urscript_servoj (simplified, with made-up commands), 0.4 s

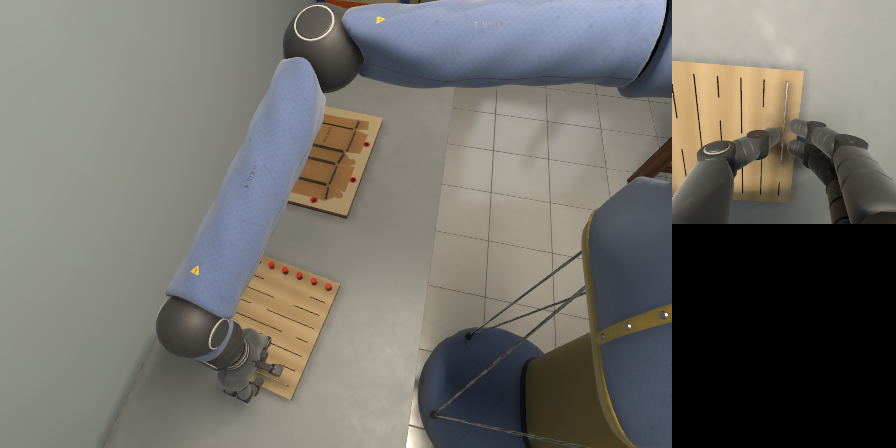R joints 85 2 -109 83 -71 -3 90, 725 170 59, 1 0 -100, 16 99 0, 10, tips 0 -17 177, 15 16 178, -15 16 178. Torso joints 817. Base. Camera 495 257 904, 14 -48 -86, -97 -22 -4
servoj([1.4837, 0.0412, -1.8956, 1.4502, -1.2322, -0.0594, 1.5709])
rq_move(238)
set_thumb([0.000, -0.017, 0.177])
set_index([0.015, 0.016, 0.178])
set_middle([-0.015, 0.016, 0.178])
set_torso([0.817])
set_base([0.000, 0.000, 0.0000])

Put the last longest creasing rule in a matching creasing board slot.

servoj([1.4605, 0.0346, -1.9064, 1.4255, -1.2168, -0.0727, 1.5544])
set_thumb([0.000, -0.017, 0.176])
set_base([0.000, 0.000, 0.0004])
